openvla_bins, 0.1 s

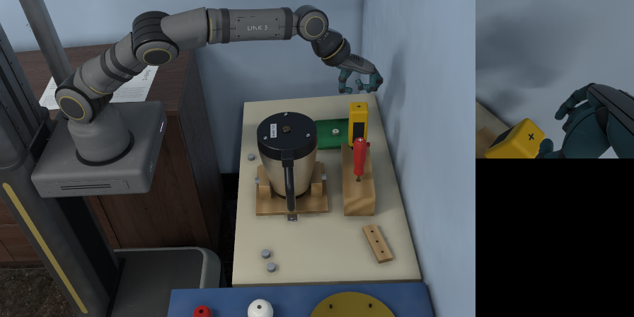R 275 -147 1135, 12 73 67, 98 0 -18, 18, tips 13 18 91, 14 61 91, 6 36 62. Base. Camera 952, -13 -73 -67

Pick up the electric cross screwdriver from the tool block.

128 128 128 128 127 129 56 128 128 128 128 128 128 128 128 128 128 128 128
